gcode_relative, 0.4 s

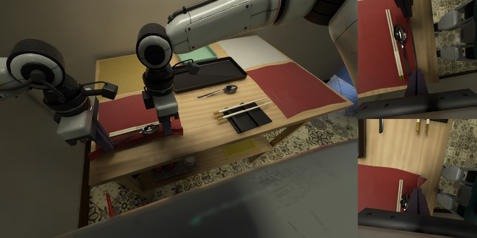R 373 -53 40, -8 0 -100, -100 0 8, 2. L 371 131 39, -9 0 -100, -100 0 9, 2. Base. Head -17 54. Camera 139 -22 424, 56 -17 -81, -30 -96 0

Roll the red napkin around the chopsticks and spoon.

T1 G91 G1 X15.7 Y0.2 Z5.6 A0.0 B4.2 C0.0 S5.4
T2 G91 G1 X15.9 Y0.4 Z5.5 A0.3 B4.1 C0.0 S0.0
